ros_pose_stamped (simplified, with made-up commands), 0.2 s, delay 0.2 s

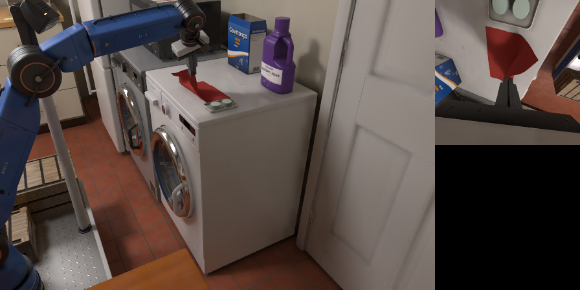R 83 753 201, -45 21 -87, 3 -97 -25, 2. Camera 1253 239 664, -75 40 -53, 47 88 0
pose: {position: {x: 0.0831, y: 0.7532, z: 0.2010}, orientation: {x: -0.965, y: -0.043, z: 0.228, w: 0.121}}
gripper: {position: 0.0018}

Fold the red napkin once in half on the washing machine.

pose: {position: {x: 0.0813, y: 0.7526, z: 0.2016}, orientation: {x: -0.965, y: -0.044, z: 0.227, w: 0.122}}
gripper: {position: 0.0000}
